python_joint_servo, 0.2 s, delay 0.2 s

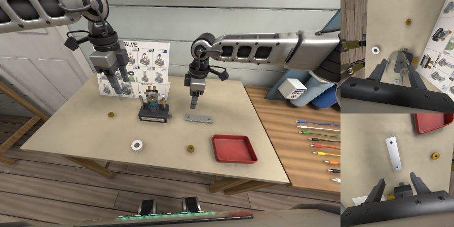R joints 96 30 -101 92 -85 82 -20, 474 -119 136, 0 0 -100, -99 16 0, 68. L joints 108 37 -100 95 -75 90 -42, 460 150 234, 1 0 -100, 99 -16 1, 57. Torso joints 427. Base. Head -3 50. Camera 116 -4 475, 64 -3 -77, -5 -100 0
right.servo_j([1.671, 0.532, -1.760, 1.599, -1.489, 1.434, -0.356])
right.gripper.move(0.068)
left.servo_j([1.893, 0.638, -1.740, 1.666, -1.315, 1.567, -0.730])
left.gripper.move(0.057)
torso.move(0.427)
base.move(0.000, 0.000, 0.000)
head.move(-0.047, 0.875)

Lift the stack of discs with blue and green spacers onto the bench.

right.servo_j([1.725, 0.220, -1.683, 1.327, -1.406, 1.537, -0.313])
left.servo_j([1.763, 0.853, -1.844, 1.859, -1.484, 1.414, -0.754])
left.gripper.move(0.047)
torso.move(0.426)
